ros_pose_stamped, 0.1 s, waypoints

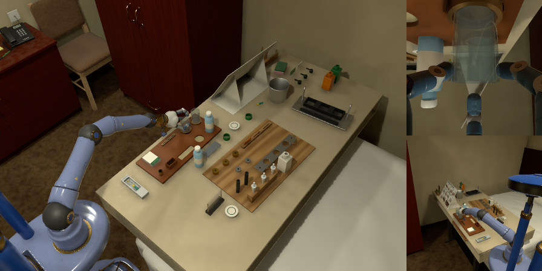R 854 106 971, 83 -11 -54, 38 82 42, 46, tips 0 -34 147, 31 19 147, -19 11 143. Base. Camera -44 -918 2332, 47 47 -74, 67 -74 -5
pose: {position: {x: 0.8538, y: 0.1055, z: 0.9709}, orientation: {x: 0.281, y: 0.832, z: 0.094, w: 0.469}}
gripper: {position: 0.0456}
thumb: {thumb_x: 0.0000, thumb_y: -0.0342, thumb_z: 0.1467}
index: {index_x: 0.0305, index_y: 0.0192, index_z: 0.1469}
middle: {middle_x: -0.0192, middle_y: 0.0110, middle_z: 0.1434}
base: {forward: 0.0000, left: 0.0000, turn_left: 0.000}

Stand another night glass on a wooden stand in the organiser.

pose: {position: {x: 0.8534, y: 0.1052, z: 0.9696}, orientation: {x: 0.280, y: 0.833, z: 0.092, w: 0.468}}
gripper: {position: 0.0317}
thumb: {thumb_x: 0.0000, thumb_y: -0.0301, thumb_z: 0.1456}
index: {index_x: 0.0260, index_y: 0.0146, index_z: 0.1458}
middle: {middle_x: -0.0184, middle_y: 0.0108, middle_z: 0.1436}
base: {forward: -0.0001, left: 0.0000, turn_left: 0.000}
